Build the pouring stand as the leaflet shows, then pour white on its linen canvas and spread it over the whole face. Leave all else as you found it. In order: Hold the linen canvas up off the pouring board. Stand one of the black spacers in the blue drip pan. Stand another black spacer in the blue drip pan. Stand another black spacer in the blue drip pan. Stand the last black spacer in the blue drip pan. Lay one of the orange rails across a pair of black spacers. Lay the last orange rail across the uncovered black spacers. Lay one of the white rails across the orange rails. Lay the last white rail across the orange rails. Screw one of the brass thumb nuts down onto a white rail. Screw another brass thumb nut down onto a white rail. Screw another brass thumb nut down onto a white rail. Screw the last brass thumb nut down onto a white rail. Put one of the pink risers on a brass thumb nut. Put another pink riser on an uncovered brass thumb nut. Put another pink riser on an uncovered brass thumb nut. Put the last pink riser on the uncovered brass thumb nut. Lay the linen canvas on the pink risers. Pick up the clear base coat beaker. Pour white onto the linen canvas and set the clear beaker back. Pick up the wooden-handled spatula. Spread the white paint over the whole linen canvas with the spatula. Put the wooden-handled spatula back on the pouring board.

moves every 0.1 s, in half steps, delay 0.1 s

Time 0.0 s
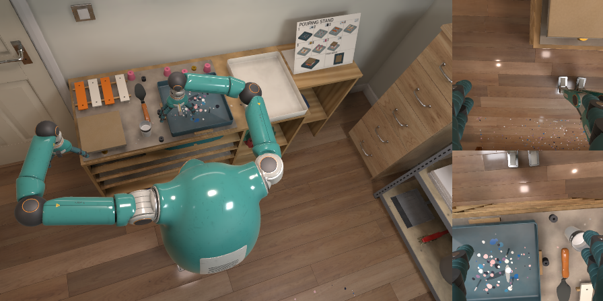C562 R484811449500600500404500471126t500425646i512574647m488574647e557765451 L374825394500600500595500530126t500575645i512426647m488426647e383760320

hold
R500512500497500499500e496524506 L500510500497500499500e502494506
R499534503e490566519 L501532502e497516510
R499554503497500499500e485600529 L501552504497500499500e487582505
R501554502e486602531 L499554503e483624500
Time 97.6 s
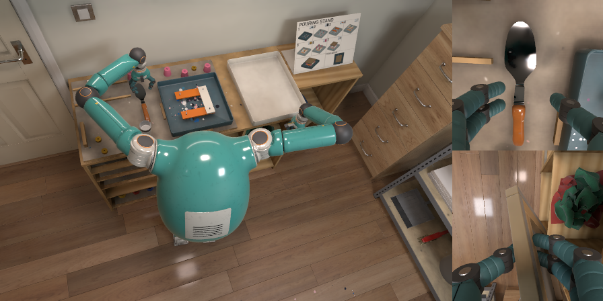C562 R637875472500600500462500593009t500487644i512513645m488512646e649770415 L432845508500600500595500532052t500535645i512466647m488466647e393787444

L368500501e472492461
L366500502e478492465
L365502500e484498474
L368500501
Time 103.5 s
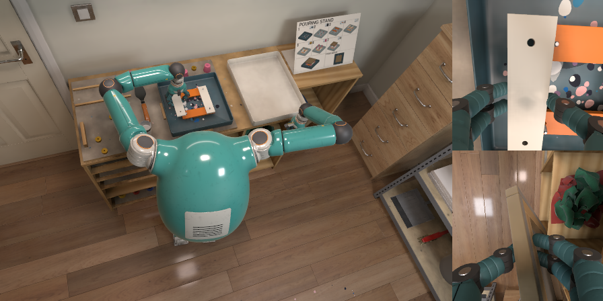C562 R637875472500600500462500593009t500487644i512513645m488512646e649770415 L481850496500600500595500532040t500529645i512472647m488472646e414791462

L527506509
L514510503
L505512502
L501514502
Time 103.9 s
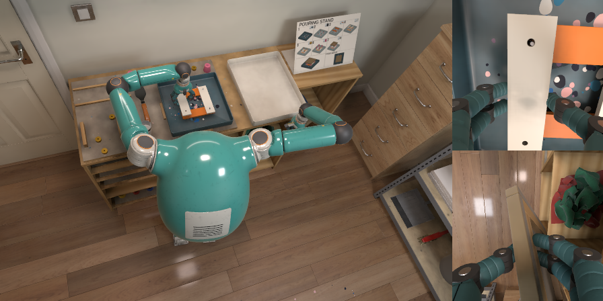C562 R637875472500600500462500593009t500487644i512513645m488512646e649770415 L487851498500600500595500532040t500529645i512472647m488472646e419792465

L500510500
hold
hold
hold
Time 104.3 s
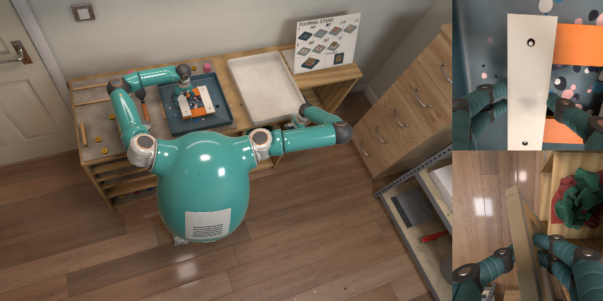C562 R637875472500600500462500593009t500487644i512513645m488512646e649770415 L487853498500600500595500532040t500529645i512472647m488472646e420794465

L500508500
L500516500
L500518500
L500512500
L497512499
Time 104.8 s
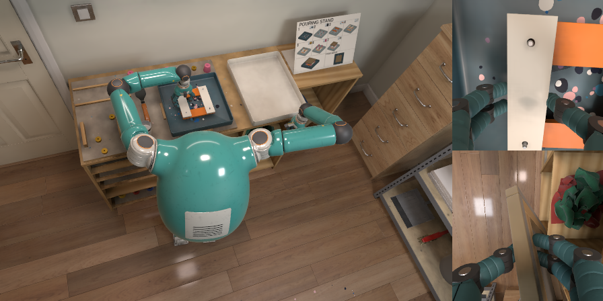C562 R637875472500600500462500593009t500487644i512513645m488512646e649770415 L487855498500600500595500532040t500529645i512472647m488472646e420795465

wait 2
L497508499
L498506501
L498504501
L497502499
hold
L499502498
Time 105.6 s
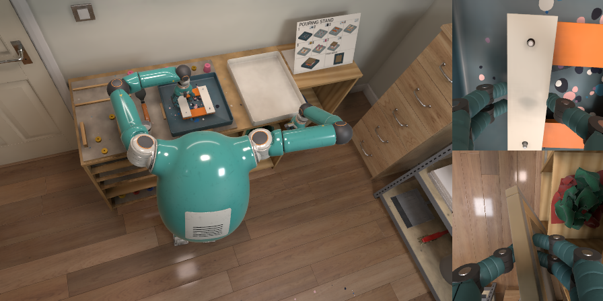C562 R637875472500600500462500593009t500487644i512513645m488512646e649770415 L487855498500600500595499532040t500529645i512472647m488472646e420795465

hold
hold
L502500499
L503500501
L501500502
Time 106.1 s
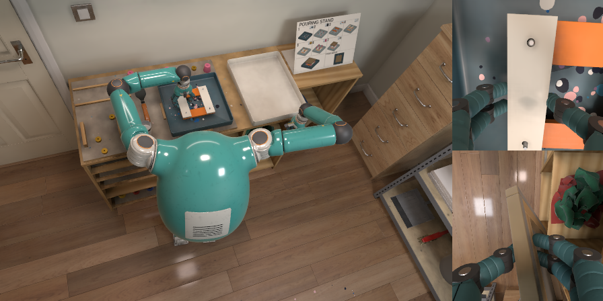C562 R637875472500600500462500593009t500487644i512513645m488512646e649770415 L487855498500600500595500532040t500529645i512472647m488472646e420795465

L499502503
L497502503
L496502501
L498502501
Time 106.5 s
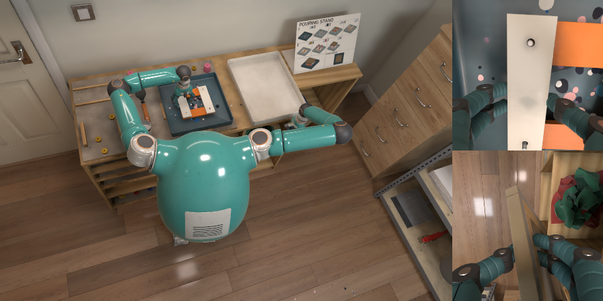C562 R637875472500600500462500593009t500487644i512513645m488512646e649770415 L487856498500600500595500532040t500529645i512472647m488472646e420795465

hold
L500502500
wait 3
L500502500
L500504500
hold
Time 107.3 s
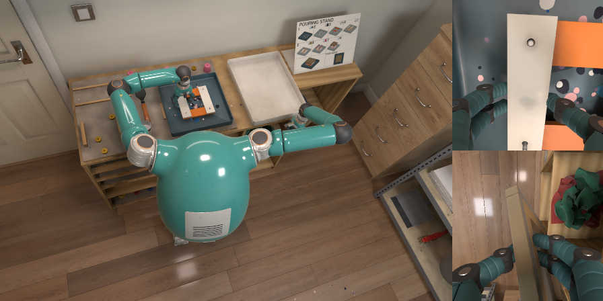C562 R637875472500600500462500593009t500487644i512513645m488512646e649770415 L487856498500600500595500532040t500529645i512472647m488472646e420795465

hold
Lt500482495i500516496m500515496
Lt500494499i500505499m500505499
Lt500501500i500499500m500499500
Lt500502500i500498500m500498500
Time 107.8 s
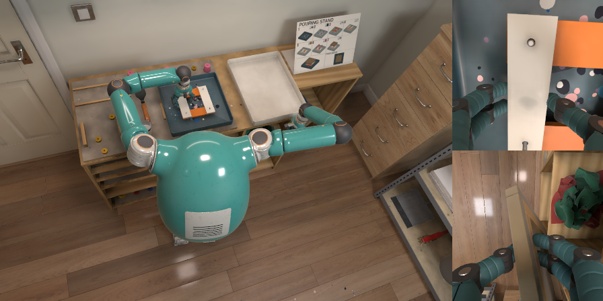C562 R637875472500600500462500593009t500487644i512513645m488512646e649770415 L487856498500600500595500532041t500529645i512472647m488472646e420795465

Lt500502500i500497500m500497500
Lt500503500i500496500m500496500
hold
Li500497500
Lt500502500
